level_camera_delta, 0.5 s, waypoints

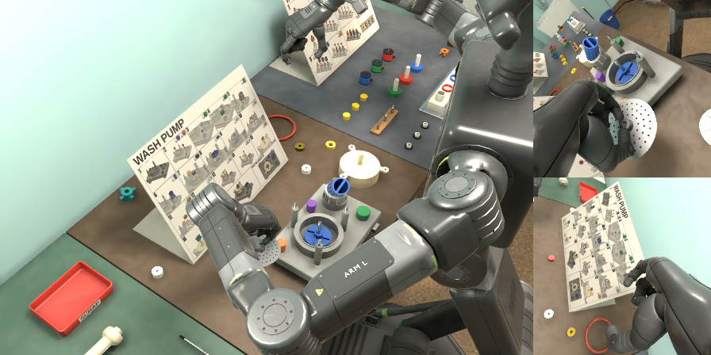R 93 786 1144, -1 100 -1, -94 -1 -34, 41, tips 15 8 117, 15 85 119, 6 44 74, -10 40 66, -21 39 59. L -8 991 737, 0 100 0, -77 0 -64, 5, tips 17 -33 107, 18 -60 108, 6 -45 62, -10 -43 56, -22 -42 51. Base. Camera 1927, 0 72 69, 100 -1 0

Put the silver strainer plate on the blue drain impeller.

R500501500t499500500i500500500m500500500r500499500l500500499 L627464582501500498495t501491495i501509496m500501501r500500500l501500500 B500500500
